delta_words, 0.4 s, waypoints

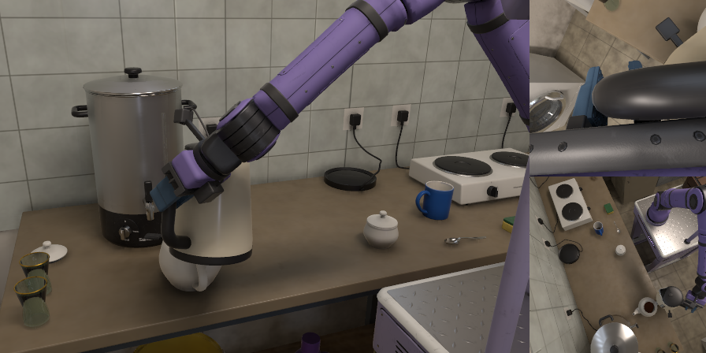R -155 319 732, -71 67 20, 47 25 84, 24. Camera 611, 1 36 93, 100 -2 0

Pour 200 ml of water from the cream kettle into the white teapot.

R left 41 down 4 near 38 tipnear 7 ccw 10 tipleft 3 close 23
